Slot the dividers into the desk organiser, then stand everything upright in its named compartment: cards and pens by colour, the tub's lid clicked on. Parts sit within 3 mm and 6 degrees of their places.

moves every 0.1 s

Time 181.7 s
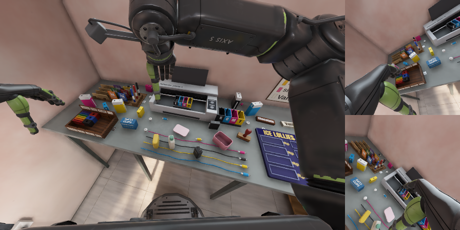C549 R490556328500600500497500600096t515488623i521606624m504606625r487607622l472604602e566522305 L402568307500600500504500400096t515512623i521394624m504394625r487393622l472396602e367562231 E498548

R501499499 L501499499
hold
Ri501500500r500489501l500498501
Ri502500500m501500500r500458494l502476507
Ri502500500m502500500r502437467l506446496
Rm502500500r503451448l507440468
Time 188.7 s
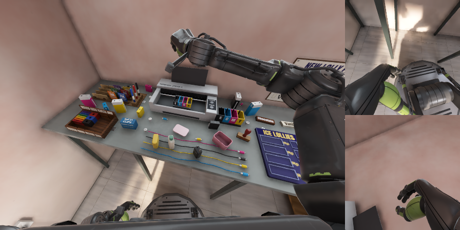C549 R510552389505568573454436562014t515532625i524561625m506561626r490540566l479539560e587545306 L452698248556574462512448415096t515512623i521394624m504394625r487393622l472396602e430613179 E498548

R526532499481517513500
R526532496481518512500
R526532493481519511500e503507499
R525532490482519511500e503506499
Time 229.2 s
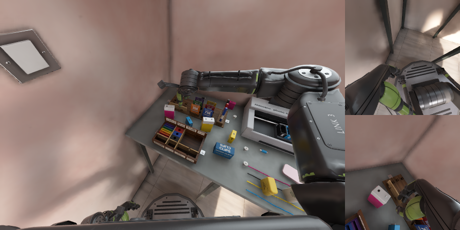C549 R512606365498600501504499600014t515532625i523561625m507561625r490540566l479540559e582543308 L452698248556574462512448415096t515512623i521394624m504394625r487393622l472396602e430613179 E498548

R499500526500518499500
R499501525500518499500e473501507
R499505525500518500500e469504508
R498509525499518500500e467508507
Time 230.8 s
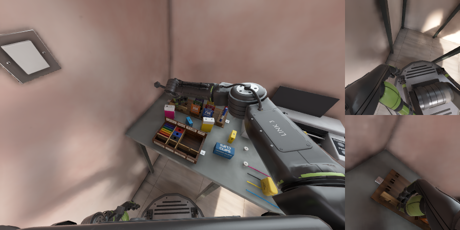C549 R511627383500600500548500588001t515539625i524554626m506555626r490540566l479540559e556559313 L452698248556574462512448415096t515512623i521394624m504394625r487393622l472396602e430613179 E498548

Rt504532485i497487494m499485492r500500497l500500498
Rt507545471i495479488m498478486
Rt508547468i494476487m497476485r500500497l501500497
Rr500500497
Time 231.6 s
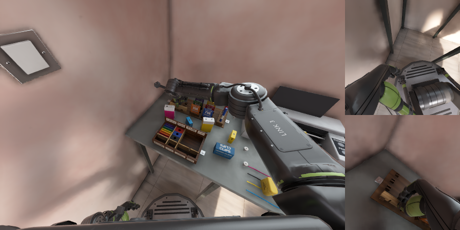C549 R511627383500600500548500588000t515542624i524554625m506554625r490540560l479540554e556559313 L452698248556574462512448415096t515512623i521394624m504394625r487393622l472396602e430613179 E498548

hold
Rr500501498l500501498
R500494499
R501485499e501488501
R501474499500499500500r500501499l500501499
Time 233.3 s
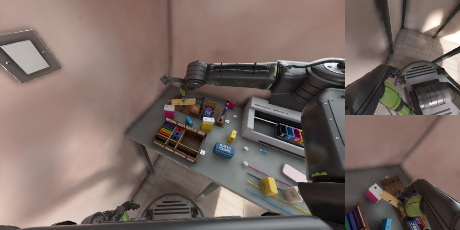C549 R515596359501600503496497600000t515542624i524554625m506554625r490542556l478542551e589538304 L452698248556574462512448415096t515512623i521394624m504394625r487393622l472396602e430613179 E498548

R506499471501481500500e526497485
R506499470501481500500
R506499470500481499500
R506498471500481499500t508545469i494475486
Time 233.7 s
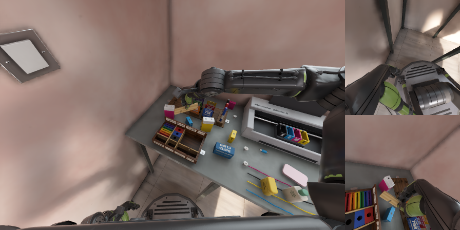C549 R518595345500600505464496593000t515542624i524554625m506554625r490542556l478542551e600538297 L452698249556574462512448415096t515512623i521394624m504394625r487393622l472396602e430613179 E498548

R506499471500481500500
R506500471501481500500
R506500471501481500500
R506501471500481500500e519501482
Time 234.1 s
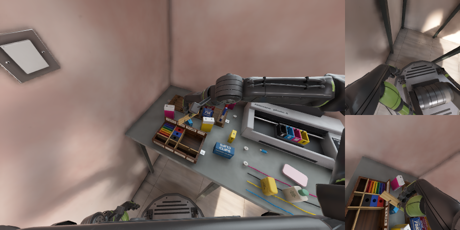C549 R521595332500600506439495579000t515542624i523554625m506554625r490542556l478542551e609540290 L452698249556574462512448415096t515512623i521394624m504394625r487393622l472396602e430613179 E498548

R506503471500481499500e517501483
R505510471501481499500e517507484
R505518471500481500500e515511485
R505526475500483500500
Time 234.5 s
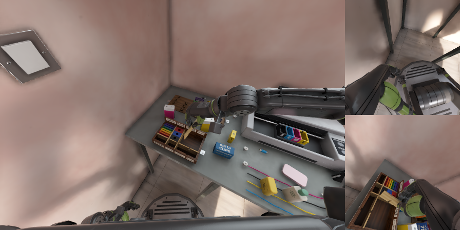C549 R523600319498600507419495559000t515542624i523554625m506554625r490542556l478542551e616543283 L452698249556574462512448415096t515512623i521394624m504394625r487393622l472396602e430613180 E498548

R504533482500488500500
R502533489500493500500
R501527495500496500500
R500518499
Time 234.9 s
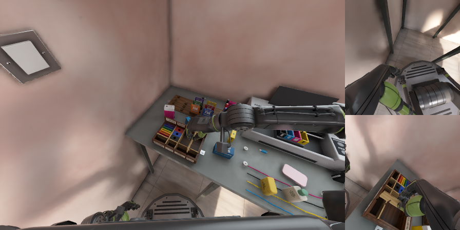C549 R524612314498600507412495548000t515542624i523554625m506554625r490542556l478542551e618550281 L452698249556574462512448415096t515512623i521394624m504394625r487393622l472396602e430613180 E498548

hold
hold
hold
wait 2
R499500501
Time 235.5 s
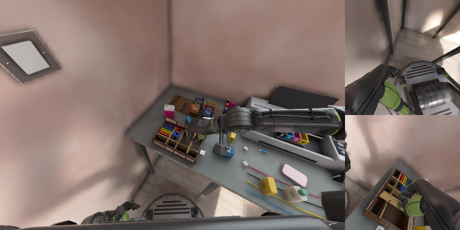C549 R524615314498600507412495547000t515542624i523554625m506554625r490542556l478542551e618551282 L452698249556574462512448415096t515512623i521394624m504394625r487393622l472396602e430613180 E498548

hold
R499500501
hold
hold
R501503501500500501500
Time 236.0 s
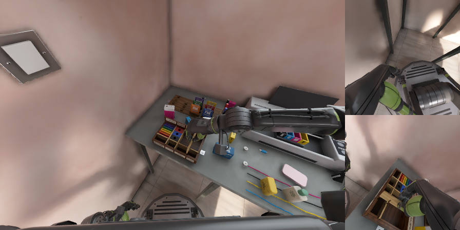C549 R524615314498600507412495547000t515542624i523554625m506554625r490542556l478542551e618551282 L452698249556574462512448415096t515512623i521394624m504394625r487393622l472396602e430613180 E498548

R501507501501500502500
R502508502
R501507502
R501506502
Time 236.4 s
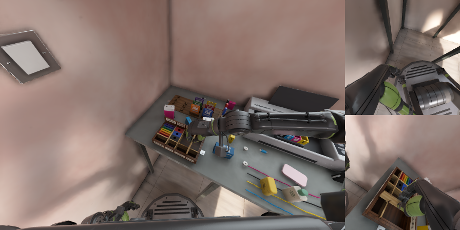C549 R524618314496600508412493547000t515542624i523554625m506554625r490542556l478542551e619553281 L452698249556574462512448415096t515512623i521394624m504394625r487393622l472396602e430613180 E498548

R501506501
R500504501
R498503501
R499502500t508545470i494474485
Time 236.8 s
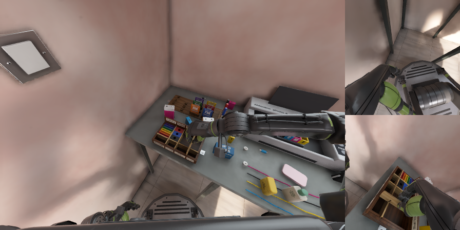C549 R524621315496600508412493547000t515542624i523554625m506554625r490542556l478542551e618554282 L452698249556574462512448415096t515512623i521394624m504394625r487393622l472396602e430613180 E498548

R500502499
R499502499499500501500
R498503501498500501500
R500503501498500501500
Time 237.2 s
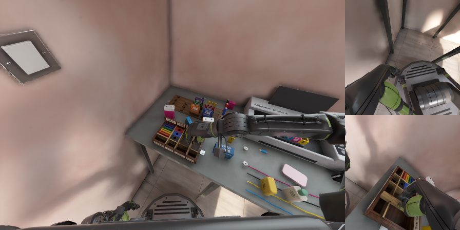C549 R524622314495600506412493547000t515542624i523554625m506554625r490542556l478542551e618555282 L452698249556574462512448415096t515512623i521394624m504394625r487393622l472396602e430613180 E498548

R501503501498500501500
R501503502498500501500
R499504502498500501500
R499504502
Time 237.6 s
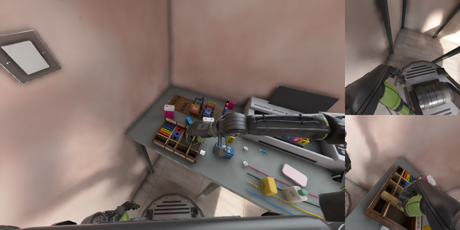C549 R524624315494600503412493548000t515542624i523554625m506554625r490542556l478542551e618555282 L452698249556574462512448415096t515512623i521394624m504394625r487393622l472396602e430613180 E498548

R500505501e499498502
R500507501e498500502
R499509500
R499506500
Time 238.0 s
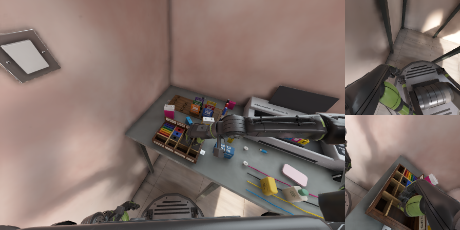C549 R525626315494600503412493548000t515542624i523554625m506554625r490542556l478542551e618555282 L452698249556574462512448415096t515512623i521394624m504394625r487393622l472396602e430613180 E498548

hold
R500500501
hold
Rt506536480i495480489m498481489
Rt502513495i498493497m499493497
R499501501t500499500i500501500m500501500
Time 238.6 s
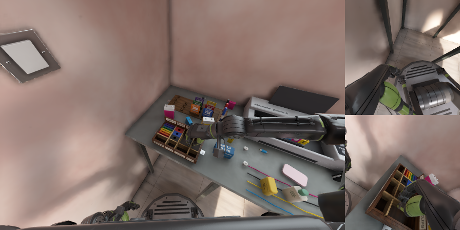C549 R525627315494600504412493548000t515541624i524554625m507554626r490542556l478542551e618556282 L452698249556574462512448415096t515512623i521394624m504394625r487393622l472396602e430613180 E498548

Rt500497500i500503500m500503500
R500499500t500496500i500505500m500505500
R500495500t500492499i500508500m500508499r500500503l501498502
R500492500i500505500m500504499r500499503l501497504
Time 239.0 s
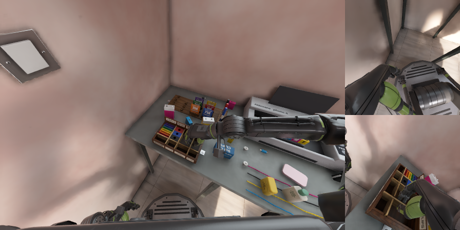C549 R525626315494600504412493548009t515536624i524560625m506560625r490542556l478541551e618556282 L452698249556574462512448415096t515512623i521394624m504394625r487393622l472396602e430613180 E498548

R499490500t500497500i500501500m500501500r500498507l500499504
R499491501r500500504l500499503
R500494501r500499503
Rr500500502l500500502
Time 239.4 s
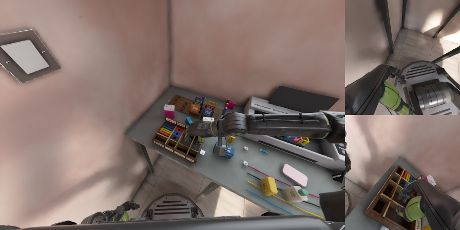C549 R525623315494600504412493548013t515532624i524561625m506561625r490541562l478539556e618554282 L452698249556574462512448415096t515512623i521394624m504394625r487393622l472396602e430613180 E498548

hold
Rr500500502l501500502
Rr500500502l501500502
R499495500e499495501 L500495500e500495500
R499487500l500500502e499487501 L500487500e500487500
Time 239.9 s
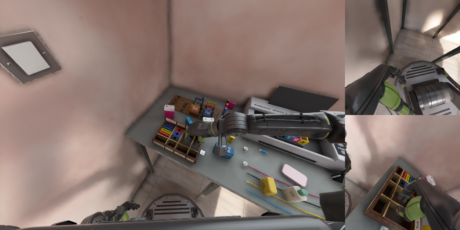C549 R524623315494600504412493548013t515533624i524561625m506561625r490541565l479539559e618555282 L452697249556574462512448415096t515512623i521394624m504394625r487393622l472396602e430614180 E498548

R500479501e500480500 L499479500e500480500
R500474501e500476499 L499474501e500477499
R500474501e500476500 L500474501e500477499
R500476500e500478500 L500477500e500478499
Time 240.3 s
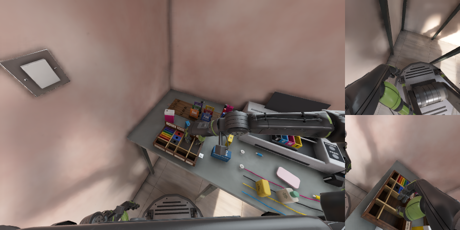C549 R525621315494600503412493548013t515533624i524561625m506561625r490541566l479539560e618554281 L452696249556574462512448415096t515512623i521394624m504394625r487393622l472396602e430614179 E498548

R500478500e500479500 L500479500e500479500
R499481500e499480501 L500481500e500480501
R499487501e499484502 L500486500e500482502
hold
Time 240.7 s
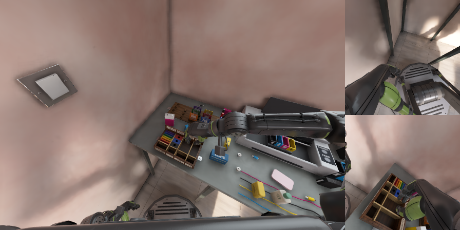C549 R524623315494600504412493548013t515533624i524561625m506561625r490541566l479539560e618554282 L452698248556574462512448415096t515512623i521394624m504394625r487393622l472396602e430614179 E498548

R500499500
hold
hold
hold
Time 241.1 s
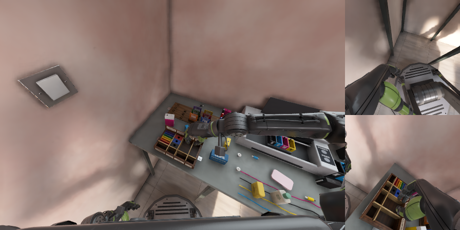C549 R525623315494600504412493548013t515533624i524561625m506561625r490541566l479539560e618554282 L452698249556574462512448415096t515512623i521394624m504394625r487393622l472396602e430613180 E498548

B498500497
B489501486
B476503468
B464505453
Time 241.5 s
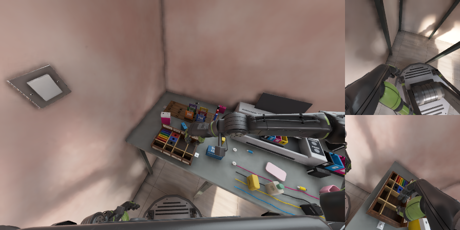C549 R525624314494600503412493548013t515533624i524561625m506561625r490541566l479539560e618554279 L452698247556574462512448416096t515512623i521394624m504394625r487393622l472396602e430613177 E498548

B461505448
B465504455
B477503471
hold
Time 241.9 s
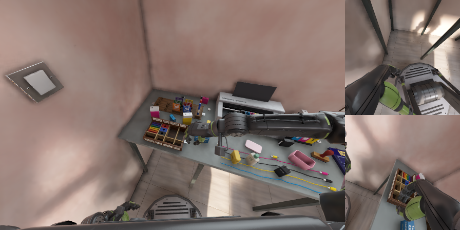C548 R524622316493600504412492547013t515533624i524561625m506561625r490541566l479539560e618554286 L452698250556574463512449415096t515512623i521394624m504394625r487393622l472396602e430613183 E498548

hold
hold
hold
hold
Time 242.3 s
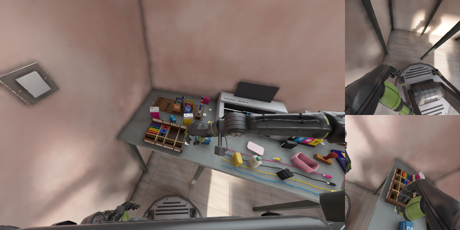C549 R525623314494600503412493548013t515533624i524561625m506561625r490541566l479539560e618554280 L452698248556574462512448416096t515512623i521394624m504394625r487393622l472396602e430613178 E498548

hold
hold
hold
hold
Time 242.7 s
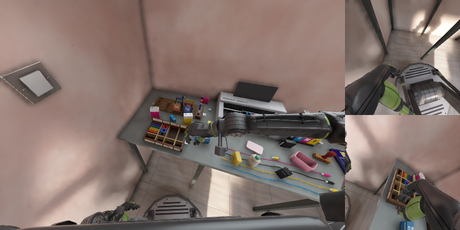C549 R525623315494600504412493548013t515533624i524561625m506561625r490541566l479539560e618554282 L452698249556574462512448415096t515512623i521394624m504394625r487393622l472396602e430613180 E498548

hold
E494500
E473500
E442500
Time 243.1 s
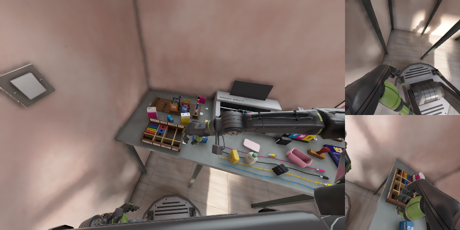C549 R520623316493600503410493542013t515533624i524561625m506561625r490541566l479539560e615554288 L451698246558574466516448416096t515512623i521394624m504394625r487393622l472396602e432613176 E495548

E414500
E400500
E406500
E433500
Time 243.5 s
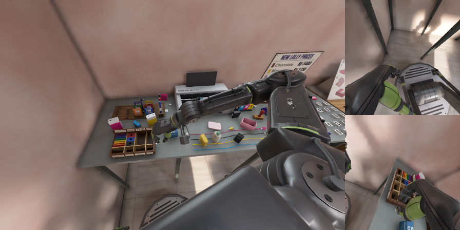C549 R484623316493600500400493504013t515533624i524561625m506561625r490541566l479539560e582554328 L447698225567574491548448429096t515512623i521394624m504394625r487393622l472396602e458613153 E472548

hold
hold
hold
hold
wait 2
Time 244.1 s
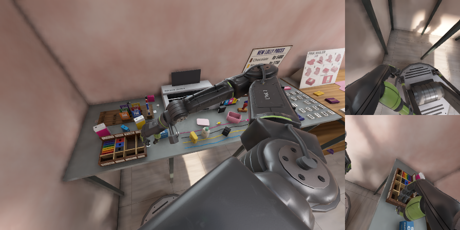C549 R476623315493600500400493496013t515533624i524561625m506561625r490541566l479539560e574554334 L448698221567574496553448433096t515512623i521394624m504394625r487393622l472396602e464613150 E467548

R505494502500499500500t500498500i500503500m500503500
R513491505500498500500t500488500i500513500m500513500
R526494510500495499500i500512500m500512500
R538501515501493498500
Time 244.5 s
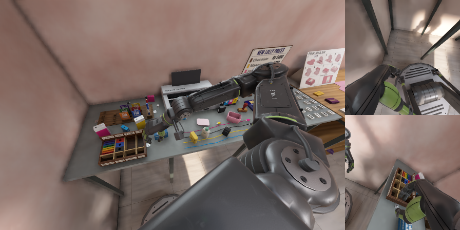C549 R480621316493600500400493493027t515526625i524568625m506569625r490541566l479539560e580552331 L448698221567574496553448433096t515512623i521394624m504394625r487393622l472396602e464613150 E467548

R544506519501492498500
R547508519500491498500
R547508519500490498500
R547508519501490498500
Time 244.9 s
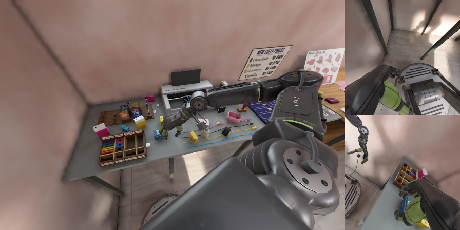C549 R502624325496600499402496480037t515521624i524573625m506573625r490541566l479539560e596553320 L448698221567574496553448433096t515512623i521394624m504394625r487393622l472396602e464613150 E467548

R547509519501490498500
R546509519501490498500
R544508519501491498500
R542507517501492498500
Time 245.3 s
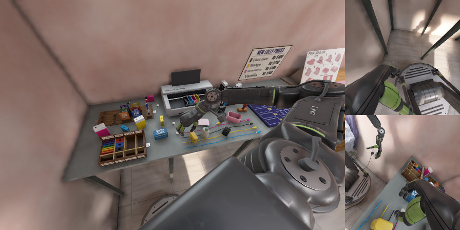C549 R523628333498600500406498467037t515521624i524573625m506573625r490541566l479539560e606555310 L448698221567574496553448433096t515512623i521394624m504394625r487393622l472396602e464613150 E467548

R532506513500493498500
R520504509500495498500
R508501505
hold
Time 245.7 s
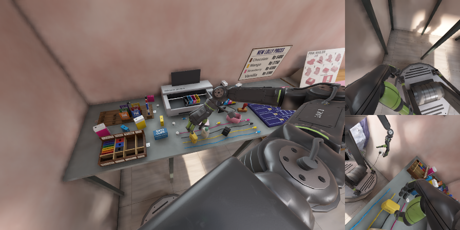C549 R533630337500600500408500460037t515521624i524573625m506573625r490541566l479539560e608556307 L447698221567574496553448433096t515512623i521394624m504394625r487393622l472396602e463613150 E467548

hold
hold
R499500500
R499503500t500504500i500499500m500498500l500500499
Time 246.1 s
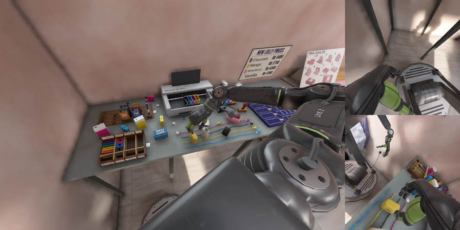C549 R533630337500600500408500460037t515521624i524573625m506573625r490541566l479539560e608556307 L448698221567574496553448433096t515512623i521394624m504394625r487393622l472396602e464613150 E467548

R498509499t501510499i500496500m500496499r500500499l500500498
R497516499t500501500i500499500m500499500r500499501l501500500
R496522499t500497500l500500501
R496522500l500500501
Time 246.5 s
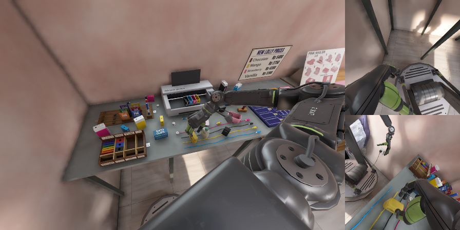C549 R532638336500600500408500460033t515523624i524572625m506572625r490540566l479539560e606556309 L448698221567574496553448433096t515512623i521394624m504394625r487393622l472396602e464613150 E467548

R498518500
R499512500t500505500i500496500m500495500
R499509499t500505500
R499506499t500505500i500496500m500495500
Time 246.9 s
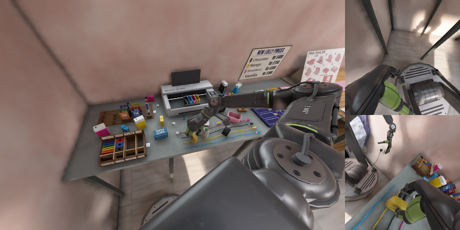C549 R532643336500600500408500460026t515526624i524568625m506567625r490540566l479539560e604557312 L448698221567574496553448433096t515512623i521394624m504394625r487393622l472396602e464613150 E467548

Rt500504500i500496500m500496500
Rt500499500i500501500m500499500
Rt501510498i499496499m500495498r500501498l500500499
Rt502520493i499491497m499491496r500500497l501500497
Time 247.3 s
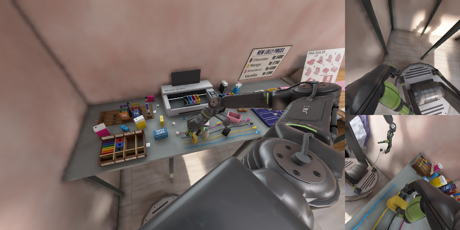C549 R532644336500600500408500460021t515529624i523566625m506565625r490540565l479539559e604557312 L448698221567574496553448433096t515512623i521394624m504394625r487393622l472396602e464613150 E467548

Rt503527490i498487496m499487494
Rt502524491r500500497l501500497
Rt502524491i498487496m500486494r500500497
Rm500486495r500500497l500500498
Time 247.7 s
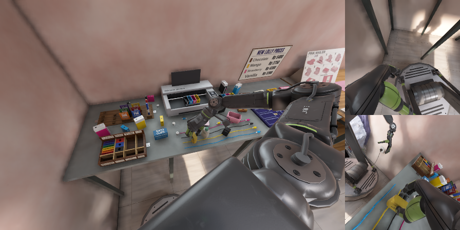C549 R532644336500600500408500460019t516531624i523566625m506565625r491540562l479539556e604557312 L448698221567574496553448433096t515512623i521394624m504394625r487393622l472396602e464613150 E467548

R498499500r500500497l500500498
Ri499487496m499487495l500501498
Rr500500497l500501498
hold
Rt501524491r499501498l500501498
